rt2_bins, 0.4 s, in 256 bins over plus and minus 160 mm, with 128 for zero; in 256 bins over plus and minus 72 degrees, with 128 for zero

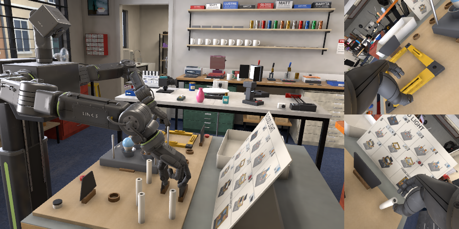R 717 -356 122, 0 0 -100, 98 18 0, 25, tips 13 20 104, 20 58 105, 5 58 105, -9 34 55, -18 33 50. L 498 254 58, 0 0 -100, -100 2 0, 50, tips 12 -8 104, 20 -70 105, 5 -70 105, -8 -34 56, -18 -32 50. Base. Camera 860 -964 476, -23 94 -26, 97 25 3

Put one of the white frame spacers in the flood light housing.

0 128 129 113 128 128 128 164 128 125 129 128 130 128 129 130 129 128 128 129 128 128 128 128 128 128 128 128 128 98 128 128 128 128 128 128 128 128 128 128 128 128 128 128 128 128 128 128
